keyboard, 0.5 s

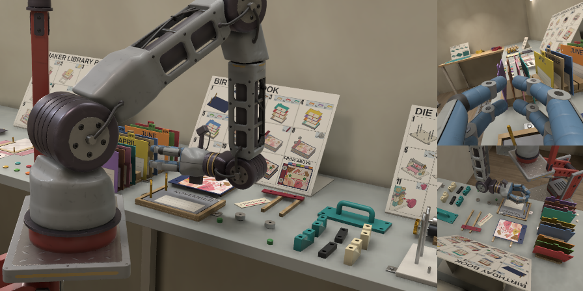R -127 436 1432, -86 7 50, 50 21 84, 6, tips 18 -12 146, 18 11 146, -18 11 146, -18 -12 146. Base. Camera 557, 2 27 96, 100 -6 0

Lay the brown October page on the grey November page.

> a36 f14 w17 i8 q1 l4
